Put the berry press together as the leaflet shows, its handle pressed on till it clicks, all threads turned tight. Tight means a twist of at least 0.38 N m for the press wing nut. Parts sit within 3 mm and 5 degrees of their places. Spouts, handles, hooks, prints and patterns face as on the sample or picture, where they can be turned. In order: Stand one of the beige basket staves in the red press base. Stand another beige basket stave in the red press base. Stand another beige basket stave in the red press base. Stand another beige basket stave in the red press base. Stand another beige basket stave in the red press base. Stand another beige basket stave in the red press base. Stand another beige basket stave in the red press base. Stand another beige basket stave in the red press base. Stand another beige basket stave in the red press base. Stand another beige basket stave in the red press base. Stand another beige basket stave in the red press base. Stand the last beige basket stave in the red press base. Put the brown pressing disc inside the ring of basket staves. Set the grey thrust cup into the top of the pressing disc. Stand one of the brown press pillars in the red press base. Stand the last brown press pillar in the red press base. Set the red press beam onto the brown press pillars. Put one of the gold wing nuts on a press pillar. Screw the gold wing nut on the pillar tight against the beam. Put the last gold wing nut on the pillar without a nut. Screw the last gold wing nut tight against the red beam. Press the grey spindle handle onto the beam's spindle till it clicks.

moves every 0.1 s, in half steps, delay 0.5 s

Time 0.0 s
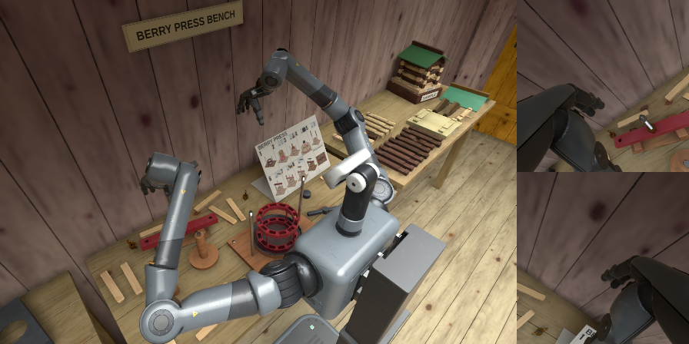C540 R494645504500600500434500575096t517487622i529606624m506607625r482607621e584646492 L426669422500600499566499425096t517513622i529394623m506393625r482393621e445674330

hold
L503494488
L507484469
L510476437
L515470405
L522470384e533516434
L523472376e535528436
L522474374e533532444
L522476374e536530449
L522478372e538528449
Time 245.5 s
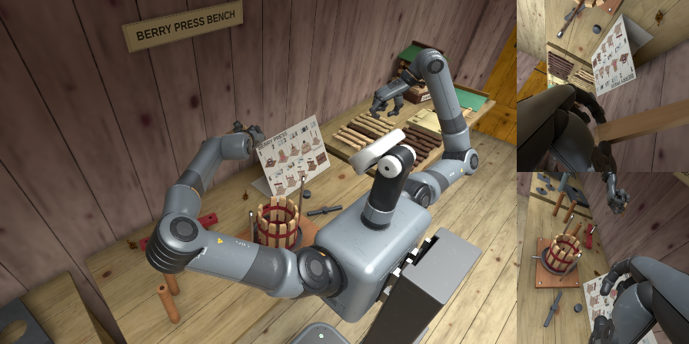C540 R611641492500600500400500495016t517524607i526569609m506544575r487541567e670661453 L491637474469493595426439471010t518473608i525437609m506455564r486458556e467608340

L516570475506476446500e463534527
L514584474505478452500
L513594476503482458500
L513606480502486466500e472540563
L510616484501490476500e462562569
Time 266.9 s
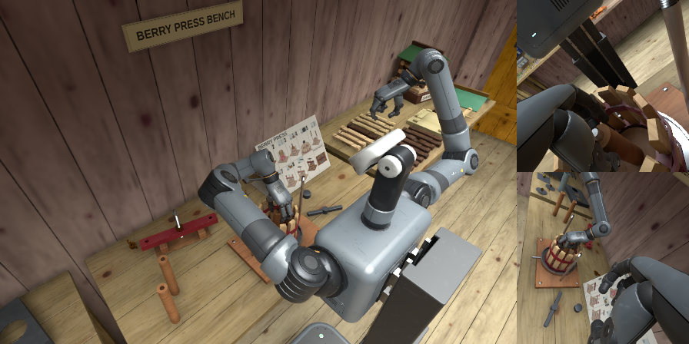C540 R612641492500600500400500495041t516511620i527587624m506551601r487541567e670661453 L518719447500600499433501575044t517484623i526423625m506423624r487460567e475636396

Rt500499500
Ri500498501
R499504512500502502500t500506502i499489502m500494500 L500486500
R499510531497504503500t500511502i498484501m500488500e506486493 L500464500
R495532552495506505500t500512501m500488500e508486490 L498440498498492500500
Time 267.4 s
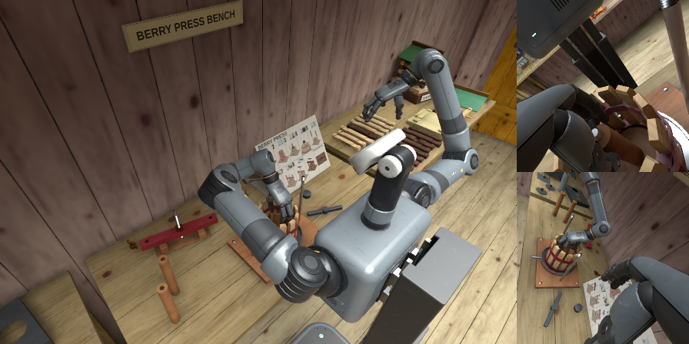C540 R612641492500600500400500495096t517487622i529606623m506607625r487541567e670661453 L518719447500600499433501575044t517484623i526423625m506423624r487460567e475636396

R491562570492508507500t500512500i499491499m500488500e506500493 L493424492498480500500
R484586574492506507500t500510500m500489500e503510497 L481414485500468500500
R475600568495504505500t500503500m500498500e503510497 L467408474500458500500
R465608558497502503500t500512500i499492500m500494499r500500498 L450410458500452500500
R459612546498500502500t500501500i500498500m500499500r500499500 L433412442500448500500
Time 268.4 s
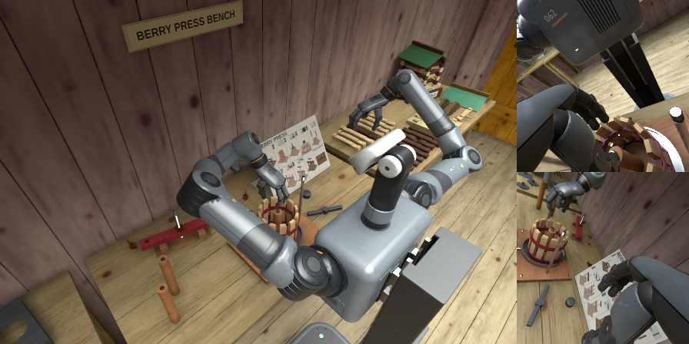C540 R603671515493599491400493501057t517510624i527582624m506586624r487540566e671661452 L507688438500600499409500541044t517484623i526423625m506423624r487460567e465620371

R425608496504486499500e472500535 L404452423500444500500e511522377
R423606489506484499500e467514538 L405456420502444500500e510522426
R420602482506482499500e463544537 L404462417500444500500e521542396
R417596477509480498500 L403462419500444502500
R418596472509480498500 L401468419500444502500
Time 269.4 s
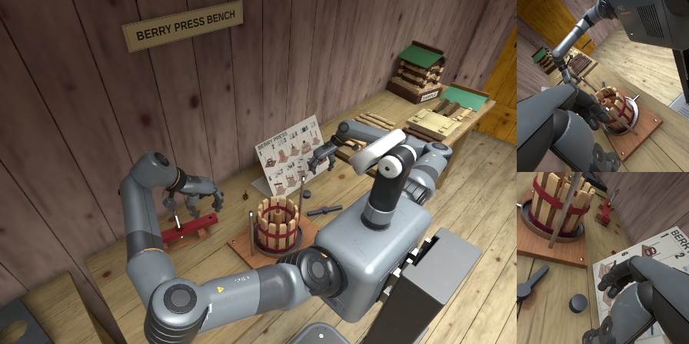C540 R567729515499600495403498476059t517509624i527585624m506585624r487540567e656671467 L457660397501600501420501440044t517484623i526423625m506423624r487460567e467628307

R495508497 L472516477
L486516489
hold
hold
hold
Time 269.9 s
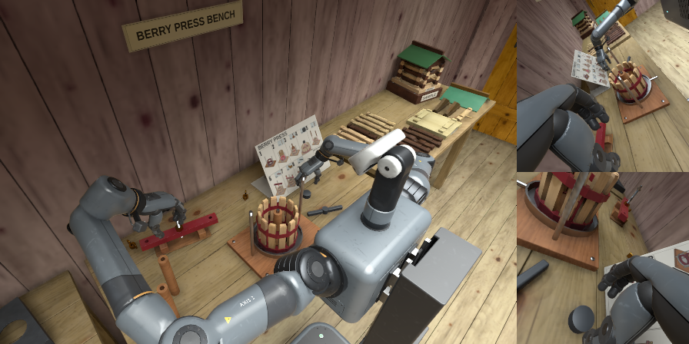C540 R556741510499600499406499467059t517509624i527585624m506585624r487540567e649681470 L439658381501600500444501417044t517484623i526423625m506423624r487460567e471634298

hold
R500500500
hold
hold
R500524500
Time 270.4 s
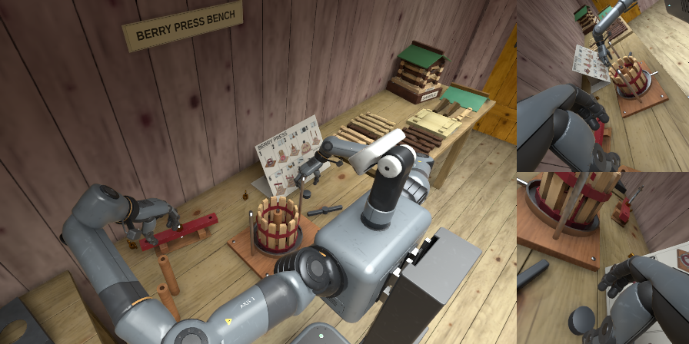C540 R556741510499600499406499467059t517509624i527585624m506585624r487540567e649681470 L437660380501600500444500417044t517484623i526423625m506423624r487460567e472635297

R500548500
R500552500
R502542500502502500500 L500500502
R502534500
R500528498
R500516498
R500506500
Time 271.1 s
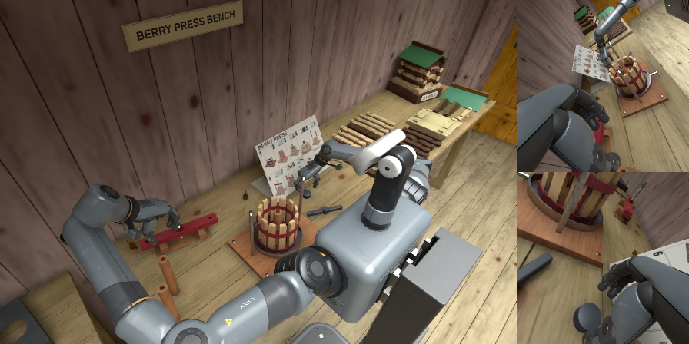C540 R556749510499600499406499467059t517509624i527585624m506585624r487540567e647685469 L437660380501600500444500417044t517484623i526423625m506423624r487460567e472635297

hold
Rt500503500i500497500m500497500
Rt500505500i499494500m500495500
Rt500505500
Rt500504500i500495500m500495500
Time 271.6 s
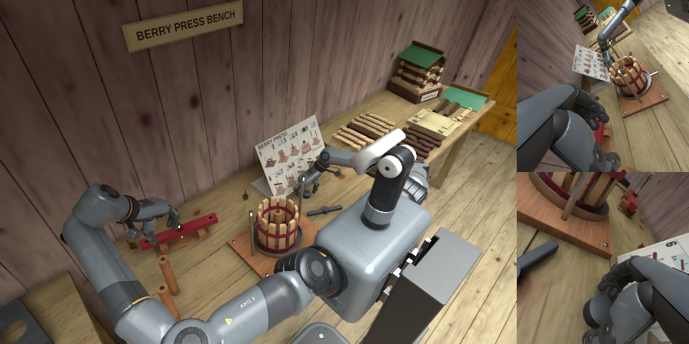C540 R556755510499600500405499468059t517509624i527585624m506585624r487540567e647687468 L437660380501600500444500417044t517484623i526423625m506423624r487460567e471635297

Rt500504500i500495500m500495500
Rt500504500i500495500m500495500
Rt500504500i500495500m500496500
Rt500504500i500496500m500496500
Rt500504500i500496500m500496500
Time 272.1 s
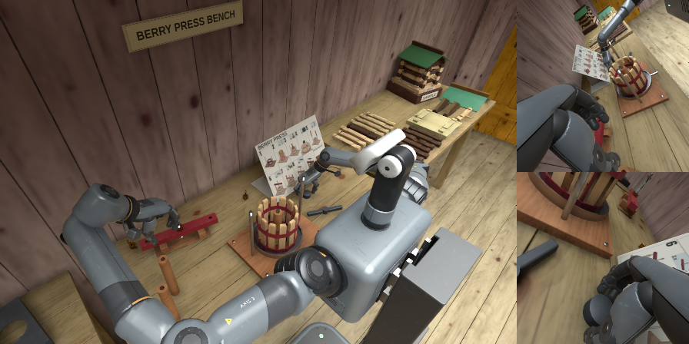C540 R556755510499600500405499468049t517514624i526579624m506579624r487540567e647687468 L437660380501600500444500417044t517484623i526423625m506423624r487460567e471635297

Rt500499500i500501500m500496500
Rt500503500i500499500m500499500
Rt500508498i500497499m500499499r500500498
Rt500510498i500496499m500498499r500500497
Rt500507499i500497500r500500497
Rt501507499m500497499r500500497
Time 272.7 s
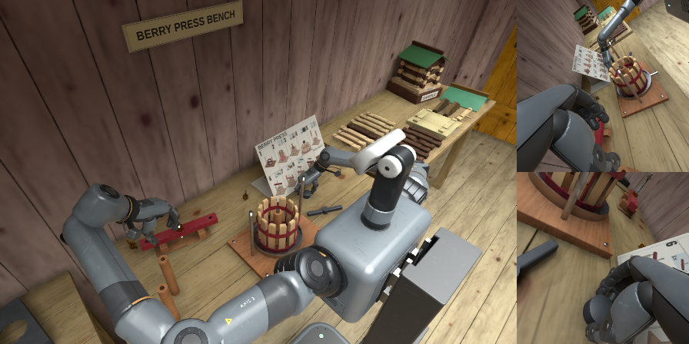C540 R556755510499600500405499468038t517518624i526573625m506572625r487540567e647687468 L437660380501600500444500417044t517484623i526423625m506423624r487460567e471635297

Ri500496499r500500497
Rt501509499i500495499m500495499r500500497
R500496500r500500497
R500478500500498500500
R498456500500494500500i500495499r500501497
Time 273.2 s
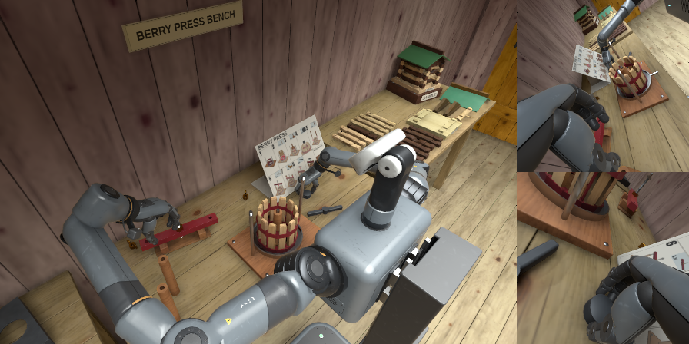C540 R556755510499600500405499468036t516520623i526573625m506573624r487540563e647687468 L437660380501600500444500417044t517484623i526423625m506423624r487460567e471635297

R488430497500484500500t502510499
R473410492498472500500i499494499m500495499
R454400486500464500500t502512498r500501499
R438404476500460500500t501512498
R426412463498460500500r500501499e432488538
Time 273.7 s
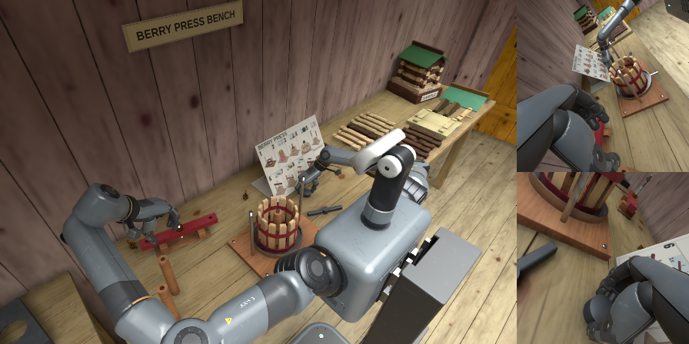C540 R556751510499600500406499466036t517520623i526572624m506572624r487541559e647686469 L437660380501600500444500417044t517484623i526423625m506423624r487460567e471635297

R420418454498460500500e424488536
R422426444500460500500
R425432432500460500500
R431438421500460500500
R437442412500460500500
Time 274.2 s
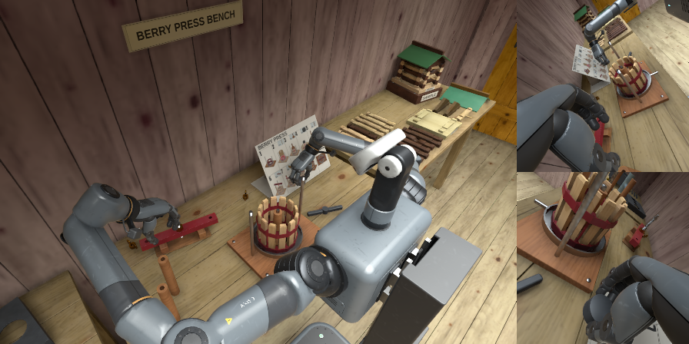C540 R543726505499600499422499437035t517520624i526572624m506572625r486542556e635681477 L437660380501600500444500417044t517484623i526423625m506423624r487460567e471635297

R447448404498460500500
R457452396498460502500
R471460391500460502500
R483466390500462500500
R497476395500464500500
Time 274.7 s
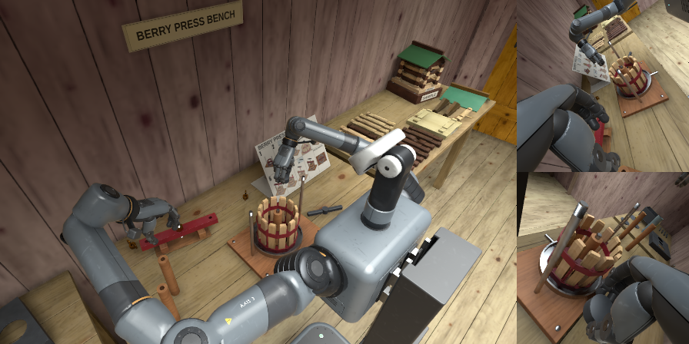C540 R524708486500600500452500413035t517520624i526572624m506572625r486543556e615680484 L437660380501600500444500417044t517484623i526423625m506423624r487460567e471635297

R507488405500468500500e474500498
R509510430498482502500
R507530459498494502500
R506538483
R503532497
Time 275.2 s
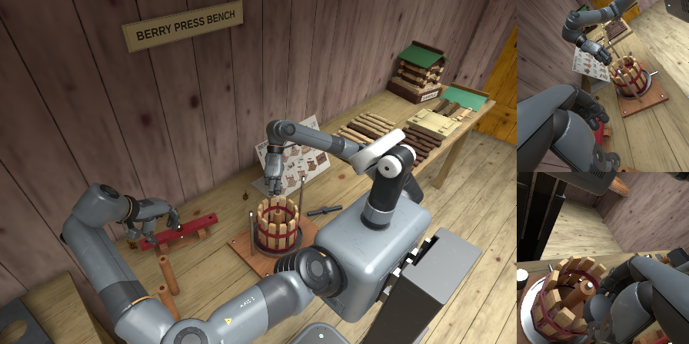C540 R517699457500600500487500401035t517520624i526572624m506572625r486543556e600679484 L437660380501600500444500417044t517484623i526423625m506423624r487460567e471635297

R500518502
R500506500
hold
hold
hold
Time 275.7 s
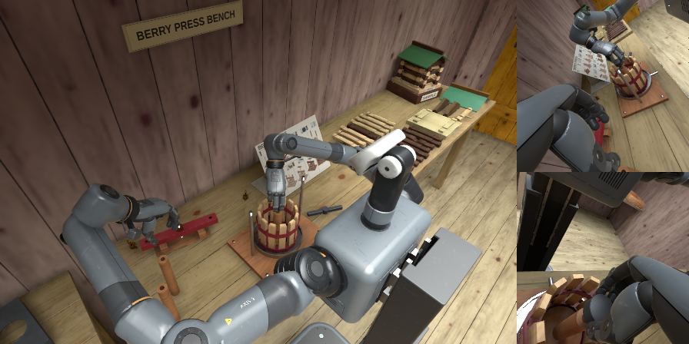C540 R519705446500600500495500400035t517520624i526572624m506572625r486543556e600683483 L437660380501600500444500417044t517484623i526423625m506423624r487460567e471635297

R500502500
R500506500
R500508500
R500508500
R500510500
R500510500
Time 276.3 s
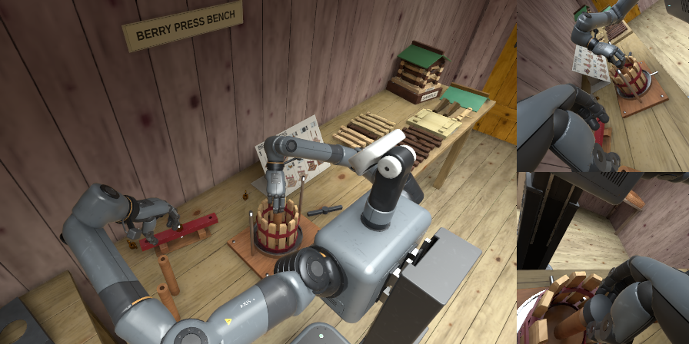C540 R519706446500600499495499400035t517520624i526572624m506572625r486543556e600683482 L437660380501600500444500417044t517484623i526423625m506423624r487460567e471635297

R500510498
R500510498
R502510500m500494498
R502508500
R500504500
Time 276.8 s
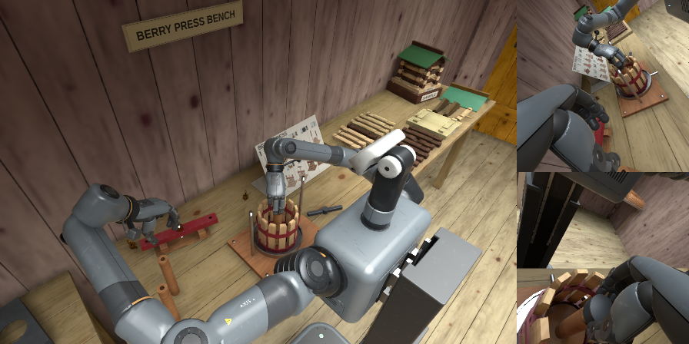C540 R519709446500600499495499400035t517520624i526572624m506572625r486543556e601685482 L437660380501600500444500417044t517484623i526423625m506423624r487460567e471635297

hold
hold
Rt501509499i500495500m500496499
Rt500503500i500498500m500499500
Rt500499500i500501500m500501500
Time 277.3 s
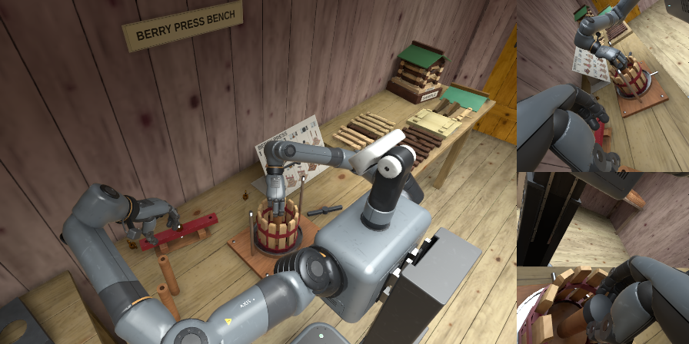C540 R519712446500600499495499400035t517520624i526572624m506572624r486543556e601686482 L437660380501600500444500417044t517484623i526423625m506423624r487460567e471635297

Rt500499500i500502500
Rt500499500i500502500m500502500
Rt500498500i500503500m500503500
Rt500496500i500505500m500505500r500499502
Rr500499505
Rt500498500r500498506
Rm500501500r500498506
